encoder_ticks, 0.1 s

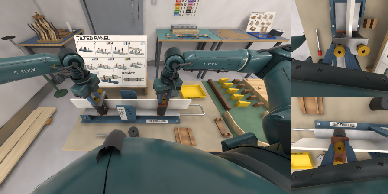R joints 90 53 -92 122 -91 88 69, 379 -187 182, 1 1 -100, -1 100 1, 29. L joints 98 36 -103 99 -85 81 -56, 467 142 180, 1 1 -100, 88 -48 0, 28. Torso joints 425. Base. Head -15 49. Camera 105 -20 551, 64 -17 -75, -26 -97 0
3073,2646,999,3440,1007,3044,2833,29,3167,2454,874,3179,1079,2969,1412,28,425,0,0,2048,1878,2603

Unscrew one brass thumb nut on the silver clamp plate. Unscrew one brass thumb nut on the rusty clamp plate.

3070,2645,1003,3438,1009,3051,2491,18,3174,2453,866,3179,1084,2959,1752,18,425,0,0,2048,1879,2602
